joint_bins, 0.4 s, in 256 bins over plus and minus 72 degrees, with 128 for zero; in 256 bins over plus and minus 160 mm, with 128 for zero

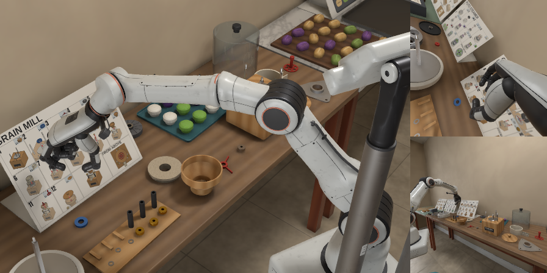R joints -43 35 67 1 51 -39, 580 566 206, 0 -1 -100, 49 87 -1, 24, tips 22 34 158, 24 97 156, 9 62 103, -14 57 91, -30 56 82. Torso joints 456. Base. Camera -607 812 1275, 68 -37 -63, -47 -88 1

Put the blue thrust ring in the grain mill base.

128 136 135 139 112 125 52 128 124 127 128 133 130 128 129 132 128 128 131 127 128 131 128 128 128 128
